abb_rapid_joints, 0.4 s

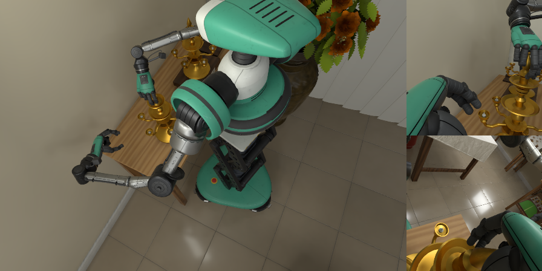R joints 74 -6 -86 53 111 -80 -85, 386 164 1062, -1 0 -100, -77 64 0, 38, tips 15 20 124, 24 73 125, 6 73 125, -10 41 66, -21 40 59. L joints -4 40 30 73 107 -96 -46, 349 422 1055, -9 -74 -67, -85 41 -34, 43, tips 15 -17 124, 24 -76 126, 7 -75 126, -10 -40 66, -21 -39 60. Torso joints 442. Base. Camera -317 461 2022, 36 -28 -89, -74 -67 -9
T_ROB_R: MoveAbsJ [74.4,-6.4,-86.1,53.1,111.4,-80.5,-85.1], vmax, fine, tool0;
T_ROB_R: g_MoveTo 37.5;
T_ROB_R: Set_thumb [15.1,20.4,124.4];
T_ROB_R: Set_index [23.9,72.9,125.2];
T_ROB_R: Set_middle [6.0,72.9,125.4];
T_ROB_R: Set_ring [-10.0,40.5,65.9];
T_ROB_R: Set_little [-21.2,39.6,59.0];
T_ROB_L: MoveAbsJ [-3.8,40.4,29.9,73.3,107.2,-96.1,-45.6], vmax, fine, tool0;
T_ROB_L: g_MoveTo 43.2;
T_ROB_L: Set_thumb [14.7,-17.4,124.2];
T_ROB_L: Set_index [24.1,-75.8,125.8];
T_ROB_L: Set_middle [6.6,-75.3,125.5];
T_ROB_L: Set_ring [-9.6,-40.1,65.8];
T_ROB_L: Set_little [-21.0,-38.7,59.9];
Set_torso [442.2];
Set_base [0.0,0.0,0.0];

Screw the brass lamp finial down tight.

T_ROB_R: MoveAbsJ [74.5,-6.4,-86.2,53.3,111.4,-80.4,-84.8], vmax, fine, tool0;
T_ROB_R: g_MoveTo 28.7;
T_ROB_R: Set_thumb [15.1,27.0,123.6];
T_ROB_R: Set_index [23.4,69.9,124.8];
T_ROB_R: Set_middle [6.0,68.8,124.4];
T_ROB_R: Set_ring [-10.0,40.5,65.4];
T_ROB_R: Set_little [-20.9,39.6,59.2];
T_ROB_L: MoveAbsJ [-3.9,40.4,29.9,73.3,107.3,-96.1,-45.6], vmax, fine, tool0;
T_ROB_L: g_MoveTo 43.3;
T_ROB_L: Set_thumb [14.9,-17.2,124.2];
T_ROB_L: Set_index [24.0,-76.2,125.7];
T_ROB_L: Set_ring [-9.7,-40.1,65.5];
T_ROB_L: Set_little [-20.8,-38.6,59.9];
Set_base [0.2,0.0,0.0];
